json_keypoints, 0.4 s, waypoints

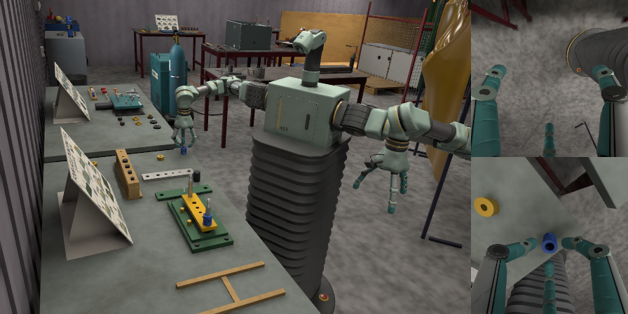R 108 -565 54, 0 0 -100, -98 22 0, 45, tips 0 -30 147, 27 15 146, -26 15 147. L 290 402 229, 0 0 -100, 0 -100 0, 142, tips 0 82 147, 71 -41 147, -71 -41 147. Base. Camera 1349 572 753, -76 -51 -41, -58 81 7
{"right": {"points": [108.4, -564.5, 174.3, 140.0, -571.7, 54.2, 76.7, -557.3, 54.3], "thumb": [0.0, -30.3, 146.6], "index": [26.7, 15.1, 146.2], "middle": [-26.4, 15.3, 146.6]}, "left": {"points": [290.1, 402.3, 348.7, 290.3, 321.0, 228.9, 290.0, 483.1, 228.5], "thumb": [0.0, 82.0, 146.6], "index": [71.1, -41.0, 146.5], "middle": [-71.1, -41.0, 146.5]}, "base": [0.0, 0.0, 0.000]}

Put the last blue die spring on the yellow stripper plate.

{"right": {"points": [109.7, -562.6, 152.0, 141.3, -569.9, 32.0, 78.0, -555.5, 32.0], "thumb": [0.0, -29.6, 146.5], "index": [26.8, 15.1, 146.1], "middle": [-26.5, 15.4, 146.5]}, "left": {"points": [290.3, 402.1, 348.7, 290.5, 320.8, 228.9, 290.2, 482.9, 228.5]}}
